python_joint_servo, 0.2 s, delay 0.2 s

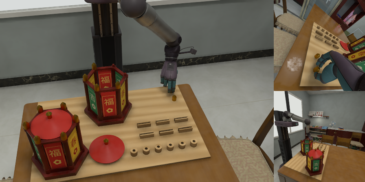R joints -13 105 42 91 44 -76 -28, 384 265 826, 0 0 -100, 94 -35 0, 23, tips 15 28 125, 24 66 126, 7 66 125, -10 40 66, -22 39 60. Torso joints 956. Base. Camera 1427 -115 1756, -74 15 -65, 19 98 0
arm.servo_j([-0.219, 1.825, 0.740, 1.584, 0.771, -1.320, -0.491])
arm.gripper.move(0.023)
arm.move_thumb(0.015, 0.028, 0.125)
arm.move_index(0.024, 0.066, 0.126)
arm.move_middle(0.007, 0.066, 0.125)
arm.move_ring(-0.010, 0.040, 0.066)
arm.move_little(-0.022, 0.039, 0.060)
torso.move(0.956)
base.move(0.000, 0.000, 0.000)

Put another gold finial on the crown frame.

arm.servo_j([-0.223, 1.839, 0.735, 1.566, 0.762, -1.313, -0.489])
arm.gripper.move(0.001)
arm.move_thumb(0.015, 0.032, 0.124)
arm.move_index(0.024, 0.057, 0.126)
arm.move_middle(0.006, 0.062, 0.125)
arm.move_little(-0.021, 0.039, 0.060)
